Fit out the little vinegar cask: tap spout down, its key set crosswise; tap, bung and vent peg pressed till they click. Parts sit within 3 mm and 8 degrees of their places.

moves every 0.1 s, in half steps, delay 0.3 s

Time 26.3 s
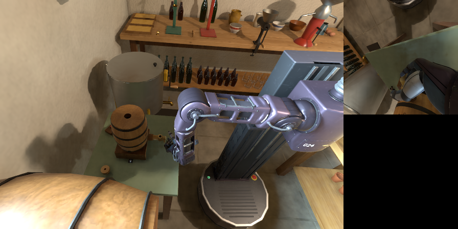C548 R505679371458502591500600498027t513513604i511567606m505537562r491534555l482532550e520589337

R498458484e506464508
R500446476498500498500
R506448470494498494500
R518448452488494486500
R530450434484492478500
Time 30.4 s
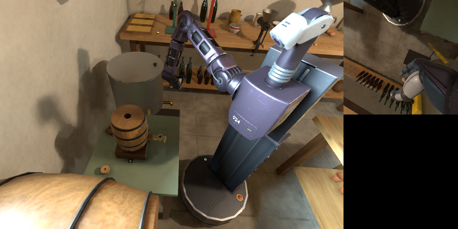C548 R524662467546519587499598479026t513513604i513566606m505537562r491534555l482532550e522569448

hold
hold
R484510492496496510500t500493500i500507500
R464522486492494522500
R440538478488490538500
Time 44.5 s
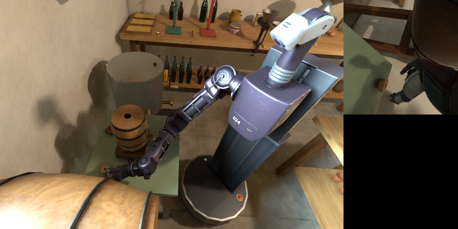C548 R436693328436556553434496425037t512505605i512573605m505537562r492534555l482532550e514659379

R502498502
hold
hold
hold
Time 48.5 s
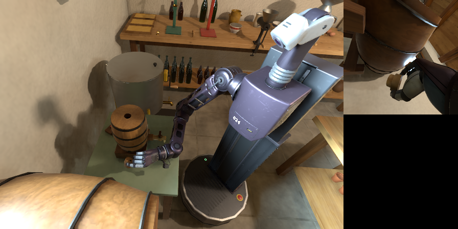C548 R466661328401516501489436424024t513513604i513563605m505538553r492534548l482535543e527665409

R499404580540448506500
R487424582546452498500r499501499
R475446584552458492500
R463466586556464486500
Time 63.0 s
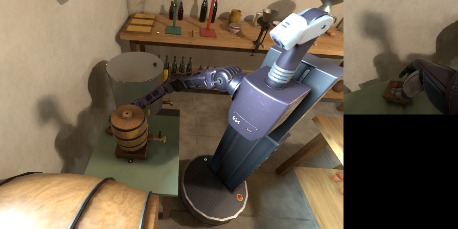C548 R420699405455557431416500554018t513518604i513560605m506536563r491534556l482533550e516642434

hold
hold
hold
R504498496t500505500i500496500
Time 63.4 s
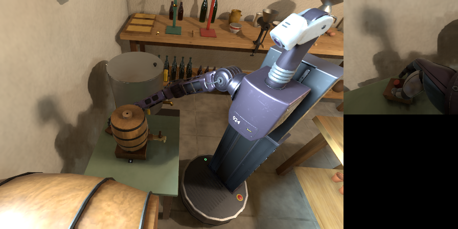C548 R418702403455557431416500554018t513518604i513560605m506536563r491534556l482533550e516647429

R506498496
R506498496t500505500
Rt500504500i500496500
Rt500504500
Rt500504500i500496500
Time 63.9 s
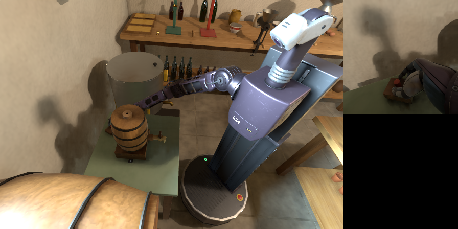C548 R419702403455557431416500555013t513521604i513558605m506536563r491534556l482533550e516647429

Rt500504500i500496500
Rt500504500i500496500
Rt500501500i499500500
R502486496t500505498i500495498m500500499r500500499
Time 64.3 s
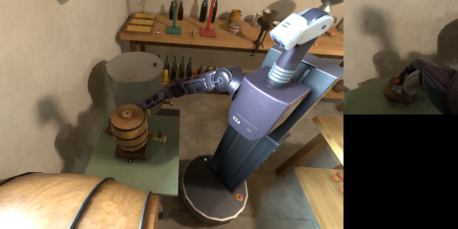C548 R419702403455557431416500555007t513526604i513554605m506536563r491534556l482533550e516647430

R500468496t501510497i502490497m500500497r500500497l501500498
R502450500500498500500t501513496i502487496
R504440500496494498500t501512496m500500497
R508422498490486498500t501513496i502488496m500500497r500500498l501500498
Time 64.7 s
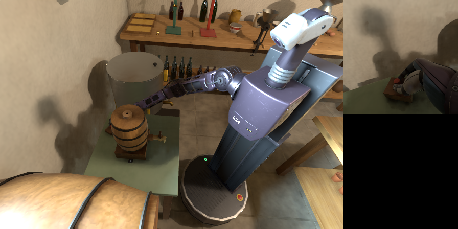C548 R419701402455557431416500555004t513527604i513552605m506536562r491534555l482533550e515643432

R512398492484474498500r500500498
R516378488486464498500m500500497r500500498l500500498
R518368486492456500500r500500498l500500498
R520364478498454504500
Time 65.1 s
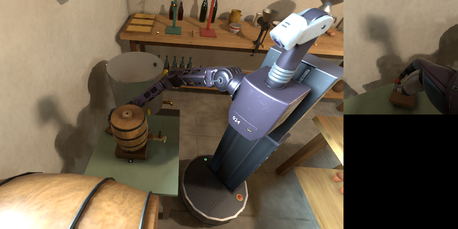C548 R420688402460554426413503550003t513528604i513551605m506537558r492534552l483533547e515632441

R520366472502454504500m500500498r500500498l500501498e498442522
R522366462506458504500e488424518
R522368456508464504500e482412512
R530382450508472502500m500501498r500501499l500501499e492432510
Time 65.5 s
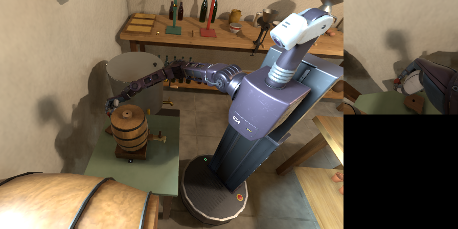C548 R423667400479550416404505527003t513528604i513551605m506537556r492534550l482533545e517625446

R538400446506478500500e506466510
R550418448504486500500
R572436446504486500500
R596454445504486500500r500501499
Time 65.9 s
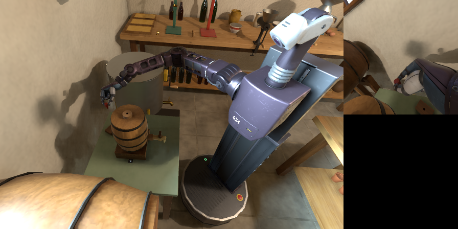C548 R428642392498554416400502503003t513528604i513551605m506537554r492534549l482534544e515609449

R600474451502488500500
R588494463500490500500
R562514474500492500500
R536524484500494500500
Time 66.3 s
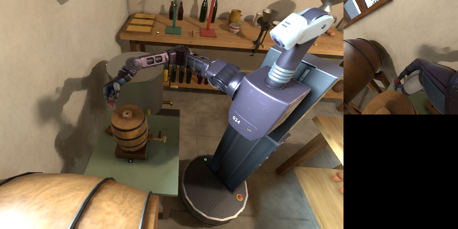C548 R441629381507557418400503494003t513528604i513551605m506538553r492535548l482535543e520612452

R516520490500496498500
hold
hold
hold
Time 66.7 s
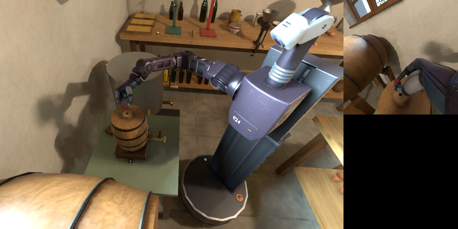C548 R454630376510558419401502489003t513528604i513551605m506538553r492535547l482535543e526618454

hold
hold
hold
R500500498
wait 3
R502508498
R502514498500500502500t503513496r499501499
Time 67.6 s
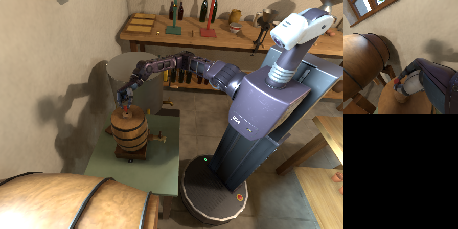C548 R455632376512557419401503488003t513528604i513551605m506538553r492535547l482535543e526619454

R500516498
R500512498
R500510498
R502508498
R502504498502500500500
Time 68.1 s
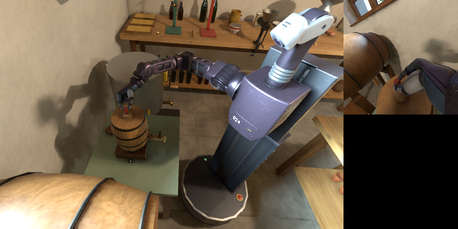C548 R455634376511557419401502488003t514528604i513551605m506538553r491536547l482535543e526620454

R502502498t500513496
hold
hold
hold
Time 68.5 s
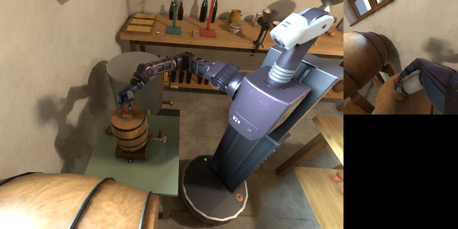C548 R455635376511558419401502488003t515529604i513551605m506538553r491536547l482535543e526620454

R500494498e498490502
R500490498
R502494498
R502500498498500500500
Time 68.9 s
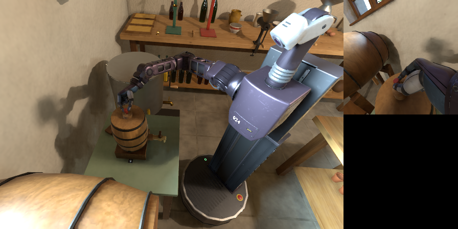C548 R455635376511558419401502488003t515529604i513551605m506538553r491536547l482535543e526620454

R502506498
R500506498
R502506498t500512496
R502506498
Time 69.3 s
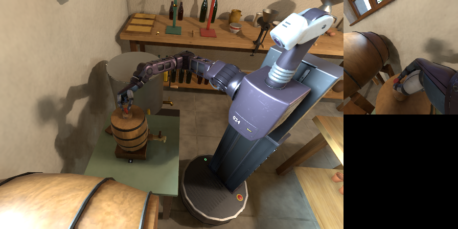C548 R455635376511558419401502488003t514529604i513551605m506538553r491536547l482535543e526619455

R502506498
hold
hold
hold
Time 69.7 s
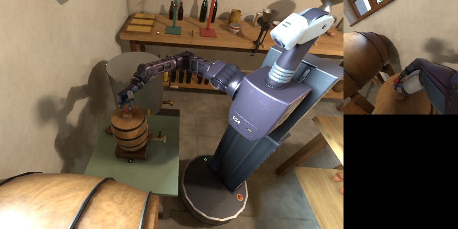C548 R455636376511557419401502488003t514529604i513551605m506538553r491536547l482535543e526619455

Rt499512496
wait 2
R500504496
R500506496
R502506498
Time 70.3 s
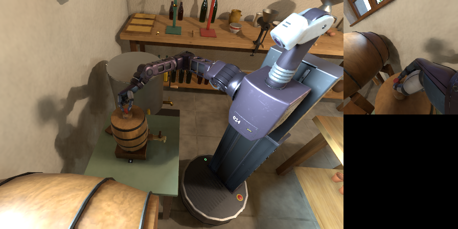C548 R455636376511557419401502488003t514529604i513551605m506538553r491536547l482535543e526619455

R502508500
Rt498512496
R500508498
R500504496
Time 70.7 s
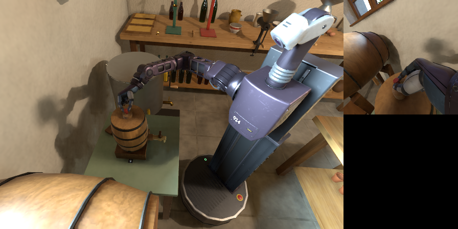C548 R455636376511557419401502488003t515529604i513551605m506538553r491536547l482535543e527619455

R500506494
R502506496
R502508498
hold
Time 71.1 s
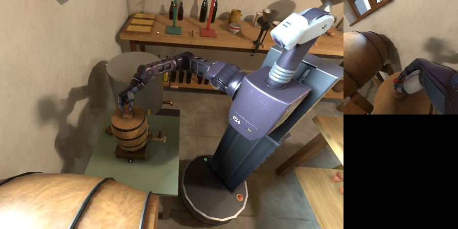C548 R455637376511557419401502488003t514529604i513551605m506538553r491536547l482535543e527620455

R500508496
hold
R500506496
hold
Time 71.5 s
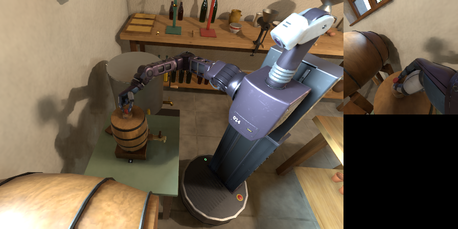C548 R455637376511557419401502488003t514529604i514551605m506538553r491536547l482535543e527620455

hold
Rt497512496
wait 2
R500506496
R500508498
R498508496
hold
R500506492
hold
R502506494
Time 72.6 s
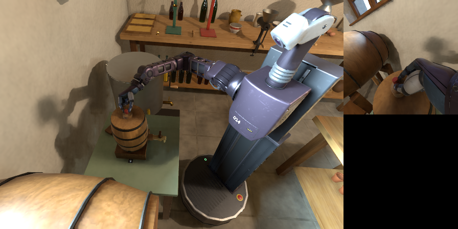C548 R455638376511557419401502488002t512529604i514550605m506538553r491536547l482535543e527620455

R502508494t501512496
R500508494
hold
hold
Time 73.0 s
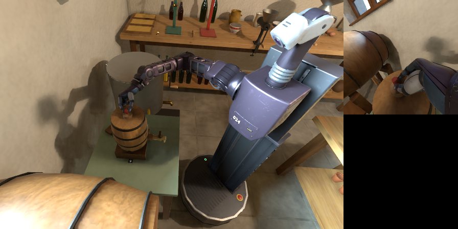C548 R455638376511557419401502488002t512529604i514550605m506538553r491536547l482535543e527620455

hold
R500504494t500506498i501495498
R500502496t500501500i500500501
Rt500498500i500502500
Rt500496500i500504500
Rt500490500i500509500m500500502r500500501l500500501
Rt500490500i499510500m500500505r501497503l500499503
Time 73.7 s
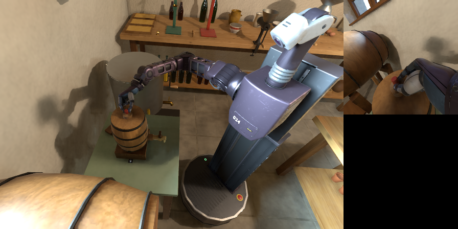C548 R455638377511557419401502488003t513528604i514550605m506538553r491536547l482535543e527620455

R502498498t500493500i499506500r500498505
Rt500498500m500500505r500499503l501499504
Rm499499504r500500502l500500503
R502492498m499499504r500501503
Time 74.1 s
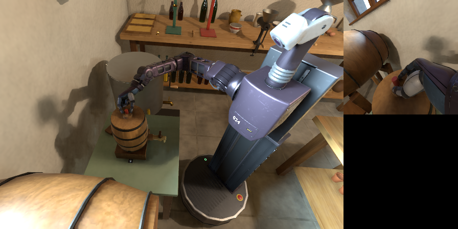C548 R455639376511557419401502488016t513520605i513559605m506537555r491535548l481534544e527620455

R502476498
R504466498r500500503l501500501
R510464496
R520474496
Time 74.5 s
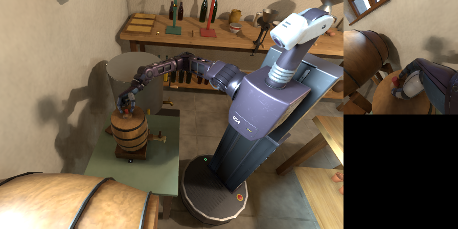C548 R455638376511557419401502488018t513518605i513561605m505537561r492534552l481534548e527620455

R532488496l500499501
R530498496
R518504496
R506508496
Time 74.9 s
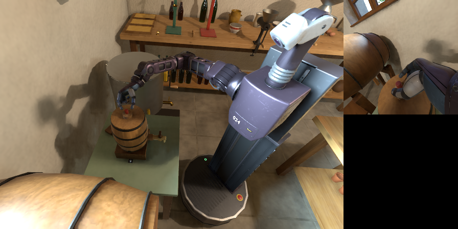C548 R457632376511557419401502488018t513518605i513561605m505536562r492534555l482534549e527620455

R500508498
R500508498
R502508500
R504510500
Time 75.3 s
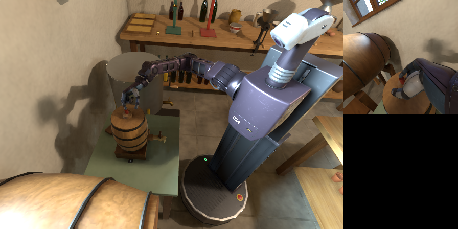C548 R461633376511557419401502488018t513518605i513561605m505536562r492534555l482533550e530622456

R506512500
R506514500i498500501
R504516498
R502516496
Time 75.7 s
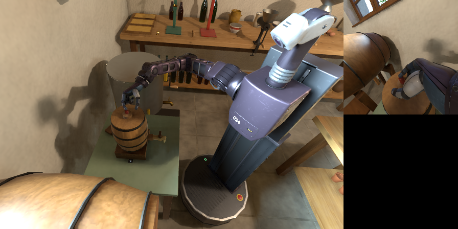C548 R461633376511557419401502488018t513518605i514560605m505536562r492534555l482533550e531623456

R498518494
R496520496
R496520498i497500500
R500522500i496501500
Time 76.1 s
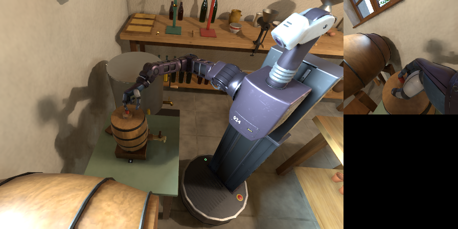C548 R461634376510556418401500488018t513518605i515561606m505536562r492534555l482533550e532624456

R502524502
R504524500i495502500
R504524498i494502499
R502524496
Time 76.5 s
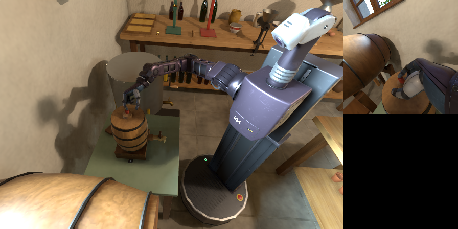C548 R461634376510556418401500488017t513518605i515559606m505536562r492534555l482533550e531624456

R500526494
R498526494i493500500
R498528496i493500500
hold
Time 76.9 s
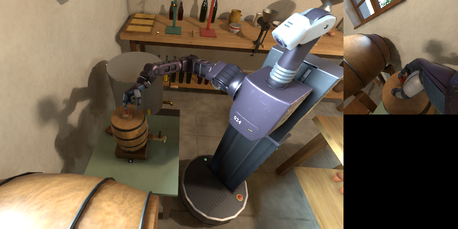C548 R462634376509556418401499488018t513518605i515561605m505536562r492534555l482533550e532625456

Ri492501500
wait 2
Ri491501499
R498528498
R498518498
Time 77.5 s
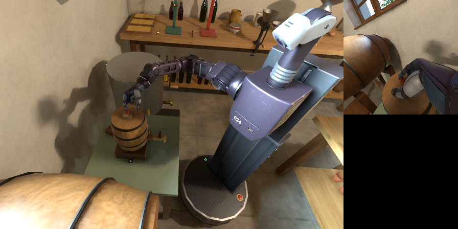C548 R461634376509556417401498488018t513518605i514560605m505536562r492534555l482533550e532625456

R496508500i492502499
R496496500e492482502
R496488498i493503500
R498488496
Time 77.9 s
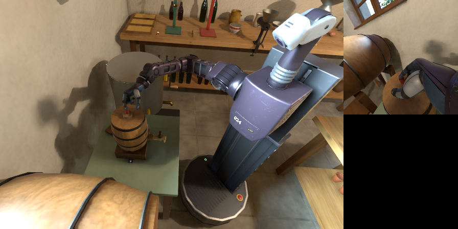C548 R461633376510556418401499488017t513518605i512559605m505536562r492534555l482533550e531624456

Ri497500500
R502496496i500498499
Ri501497499
hold
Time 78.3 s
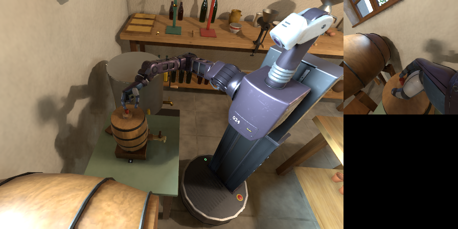C548 R460632376511557419401502488019t513518605i511563606m505536562r492534555l482533550e530622456

hold
R502504498
R500508498
R500510498
R500508498
